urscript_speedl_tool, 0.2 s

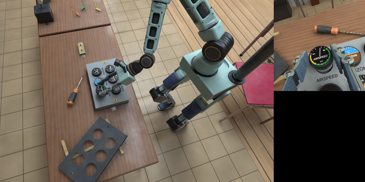R -136 764 410, -79 57 -22, -27 0 96, 52. Base. Camera 874, 5 89 46, 100 -6 0

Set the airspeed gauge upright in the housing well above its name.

speedl(in_tool([-0.004, -0.002, 0.004, 0.00, 0.00, 0.00]), a=5)
rq_move(175)
set_base([0.000, 0.000, 0.00])
